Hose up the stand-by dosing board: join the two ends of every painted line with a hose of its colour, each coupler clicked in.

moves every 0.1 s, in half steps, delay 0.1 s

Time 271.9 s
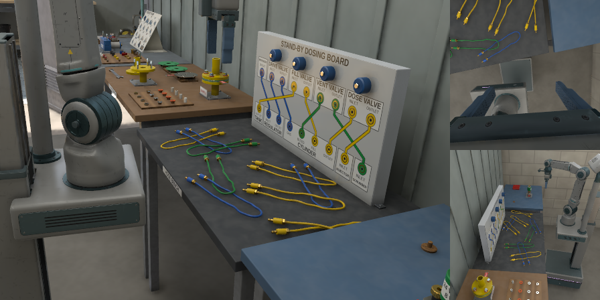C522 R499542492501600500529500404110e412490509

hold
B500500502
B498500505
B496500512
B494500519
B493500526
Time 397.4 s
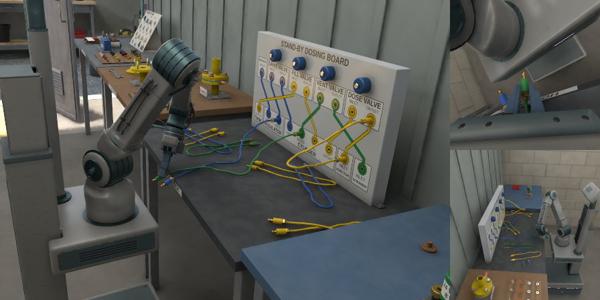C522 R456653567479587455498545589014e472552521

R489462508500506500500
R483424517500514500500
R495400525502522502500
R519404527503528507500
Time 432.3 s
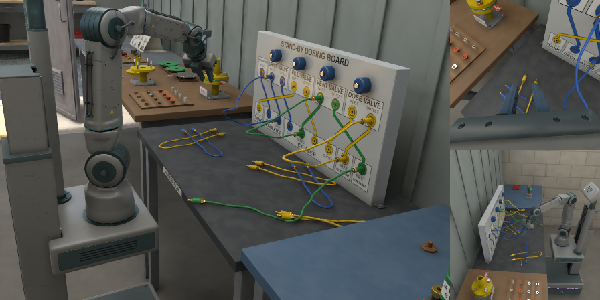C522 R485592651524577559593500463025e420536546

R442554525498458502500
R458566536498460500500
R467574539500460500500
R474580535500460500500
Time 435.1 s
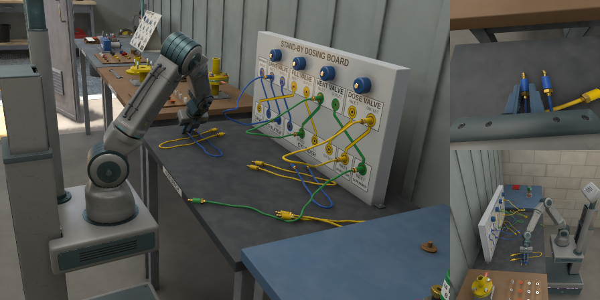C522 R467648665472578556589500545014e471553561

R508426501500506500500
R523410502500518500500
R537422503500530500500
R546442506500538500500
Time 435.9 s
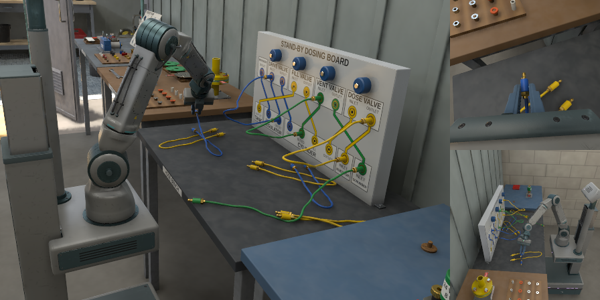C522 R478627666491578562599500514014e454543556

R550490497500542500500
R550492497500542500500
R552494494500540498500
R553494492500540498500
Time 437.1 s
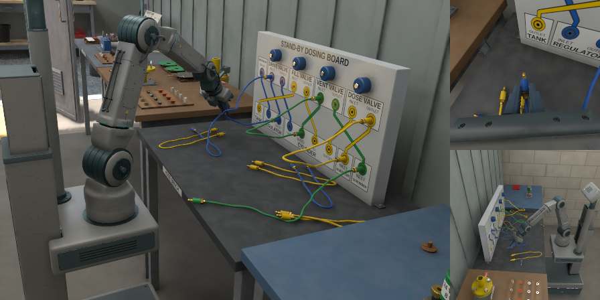C522 R509625662541577549576500436014e440542567

R555502488500542500500
R564506492500542500500
R573506499500540498500
R583508511500530498500
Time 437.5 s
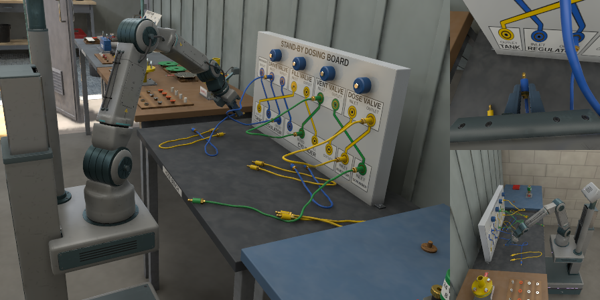C522 R520625659553577535555500417014e439545576

R581508520502520500500
R557506514
R523502506
hold
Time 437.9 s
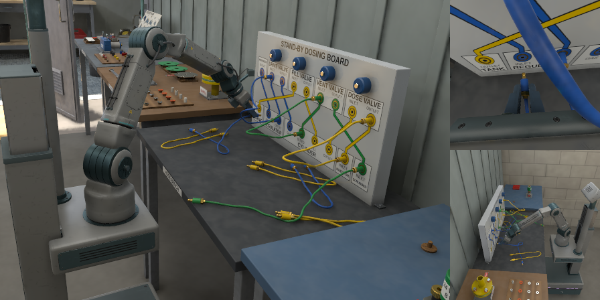C522 R536627662558577527542500409014e445551586

hold
hold
hold
hold
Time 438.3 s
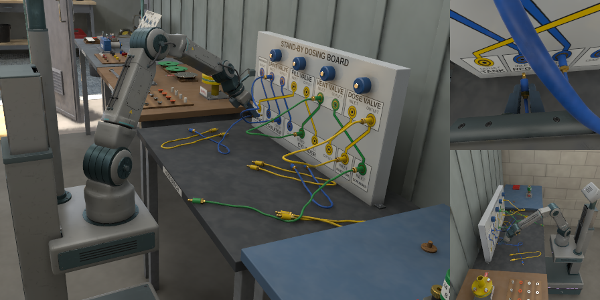C522 R536627662558577527542500409014e445551586

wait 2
R502500502
R516498509500502498500
R532496518501504496500
R536496520
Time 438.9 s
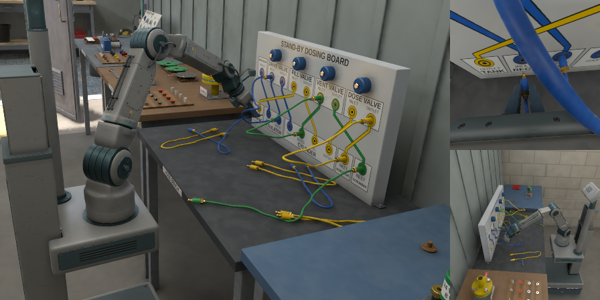C522 R537627662559576527542500409014e445552587

R532498517
R529498513502500498500
R529502515501500496500
R534500516503498493500
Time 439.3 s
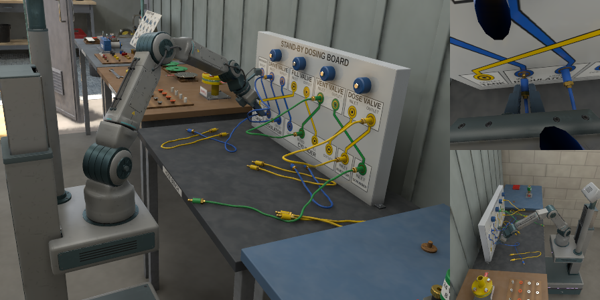C522 R543626666561575526540500408014e450556591

R538500519504498491500
R536500518
R530500517505498493500
R509500506502498500500
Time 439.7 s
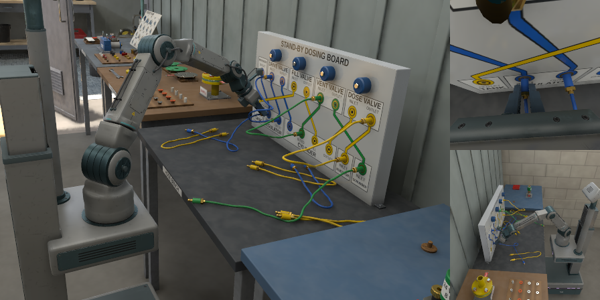C522 R545626667562574526540499408014e450557592

R493500497501498504500
R493500497
R498500498
hold
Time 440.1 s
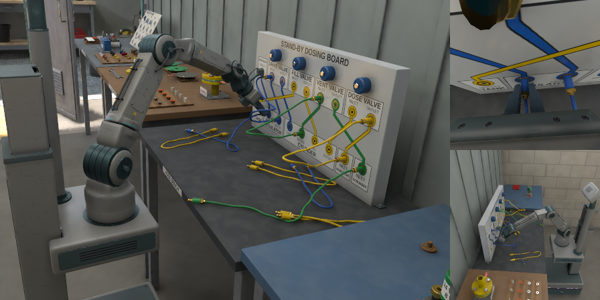C522 R545626667561575528541501409013e451556591

R500500500
R498500500
hold
R498500500498502502500
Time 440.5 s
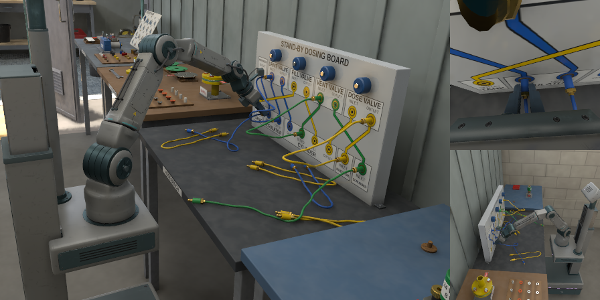C522 R545626667561575527541501409013e451556591

hold
hold
R498500500498500500500
hold
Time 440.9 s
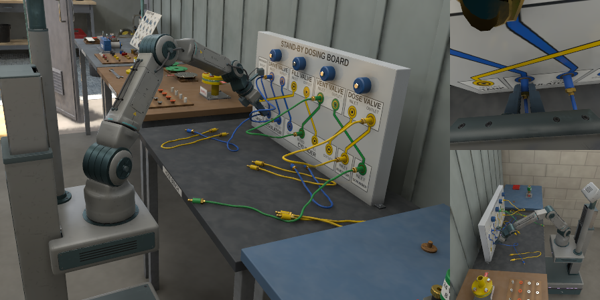C522 R545626667560575527540500408014e451557591

hold
R496500501500500500511
hold
hold
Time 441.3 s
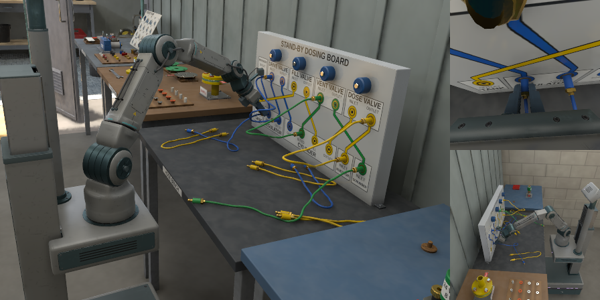C522 R545626667561575527540500408014e451557591

R502500498
R490488492
R466468484
R438454483500496502500
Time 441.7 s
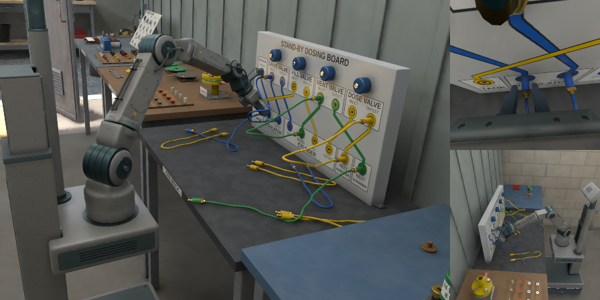C522 R544626667561575527540500408024e450556591

R419458493498492502500
R411478513498488502500
R404500530498484502500
R404520532499478504500
